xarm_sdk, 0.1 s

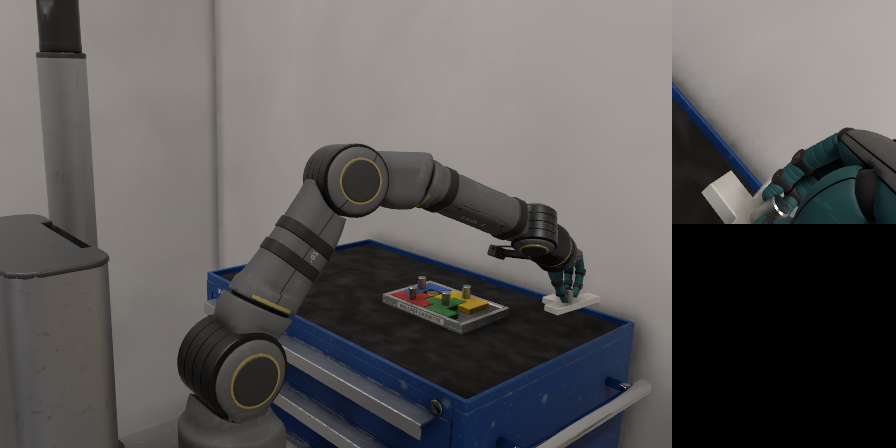R 667 -82 69, 35 3 -94, 93 8 35, 9, tips 13 28 104, 20 50 105, 5 49 105. Base. Camera -323 -623 437, 64 73 -24, 76 -65 3
arm.set_servo_cartesian([667.2, -81.7, 69.3, 159.6, 0.1, 94.7])
arm.set_gripper_position(92)
arm.move_thumb(13.5, 28.3, 104.2)
arm.move_index(19.8, 50.3, 104.9)
arm.move_middle(4.8, 49.0, 105.4)
base.move(0.0, 0.0, 0.0)

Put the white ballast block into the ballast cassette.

arm.set_servo_cartesian([648.8, -59.7, 72.8, 159.6, 0.1, 96.2])
arm.set_gripper_position(0)
arm.move_thumb(13.5, 44.3, 98.2)
arm.move_index(18.3, 42.5, 102.0)
arm.move_middle(4.6, 40.5, 101.4)
base.move(0.0, -0.1, 0.0)
